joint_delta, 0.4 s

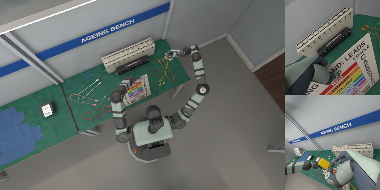R joints 141 44 53 60 32 -81 1, 517 -221 1425, -44 84 -31, 87 32 -37, 0, tips 14 29 91, 16 43 92, 5 38 53, -8 37 47. L joints 132 -2 26 94 15 -16 27, 541 28 1046, -27 -33 -91, -92 -19 34, 0, tips 13 -31 104, 18 -41 105, 4 -42 104, -10 -40 102. Torso joints 831. Base. Camera -40 123 2523, 28 -9 -95, -24 -97 2

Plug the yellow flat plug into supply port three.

R501501500502501500500500t502506497i501495497m500500500r500500500 L462497488435493453483501t502474487i497517492m500502499r501505497 B500500500
